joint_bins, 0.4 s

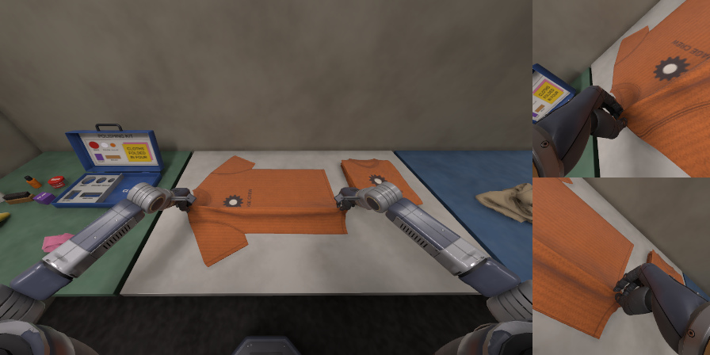R joints 65 65 -90 90 46 -55 31, 562 -306 879, 3 0 -100, 100 0 3, 0, tips 17 47 121, 24 58 126, 3 55 124, -13 51 122, -28 53 109. L joints 66 64 -89 90 46 -56 30, 561 312 879, 3 0 -100, -100 -1 -3, 1, tips 14 -43 122, 17 -60 125, 2 -58 125, -13 -54 122, -27 -54 109. Torso joints 582. Base. Head 0 42. Camera 118 0 1450, 74 0 -67, 0 -100 0

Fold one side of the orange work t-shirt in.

124 138 141 130 139 120 124 0 128 129 128 128 128 128 128 128 128 128 127 128 128 127 128 123 139 140 129 138 119 126 0 128 128 128 128 128 128 128 128 128 128 128 128 128 128 128 128 128 128 128 128 128
